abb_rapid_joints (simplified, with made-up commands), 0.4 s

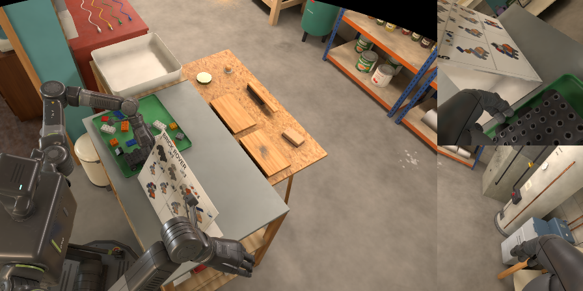R joints 128 21 -81 51 -97 94 -150, 603 -172 446, 0 0 -100, 100 0 0, 96, tips 15 -12 123, 21 106 124, 4 106 125, -13 107 122, -28 104 102. L joints 89 109 -94 114 121 -62 -64, 286 437 50, 0 0 -100, -52 85 0, 77, tips 15 -1 124, 24 -93 125, 6 -93 125, -10 -40 66, -22 -39 59. Torso joints 249. Base. Camera 531 -422 1298, 6 58 -81, 100 -3 6
T_ROB_R: MoveAbsJ [128.2,20.7,-81.0,50.6,-97.2,94.0,-150.5], v10, fine, tool0;
T_ROB_R: g_MoveTo 96.0;
T_ROB_R: Set_thumb [14.9,-12.0,123.1];
T_ROB_R: Set_index [21.1,105.6,124.2];
T_ROB_R: Set_middle [3.9,106.3,125.3];
T_ROB_R: Set_ring [-12.5,106.7,121.6];
T_ROB_R: Set_little [-28.1,104.4,102.2];
T_ROB_L: MoveAbsJ [89.0,109.0,-93.6,114.0,121.3,-61.6,-64.3], v10, fine, tool0;
T_ROB_L: g_MoveTo 77.0;
T_ROB_L: Set_thumb [15.1,-0.7,124.1];
T_ROB_L: Set_index [23.8,-92.8,125.1];
T_ROB_L: Set_middle [6.1,-92.6,125.3];
T_ROB_L: Set_ring [-9.9,-40.2,66.3];
T_ROB_L: Set_little [-21.6,-39.3,59.1];
Set_torso [248.9];
Set_base [0.0,0.0,0.0];

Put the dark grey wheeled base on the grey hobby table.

T_ROB_L: MoveAbsJ [88.4,108.8,-94.8,113.9,121.2,-60.1,-65.3], v30, fine, tool0;
T_ROB_L: g_MoveTo 75.4;
T_ROB_L: Set_thumb [15.2,-3.7,124.1];
T_ROB_L: Set_index [23.8,-89.9,125.1];
T_ROB_L: Set_middle [6.0,-90.2,125.3];
T_ROB_L: Set_ring [-10.0,-40.2,66.5];
T_ROB_L: Set_little [-21.4,-39.3,59.1];
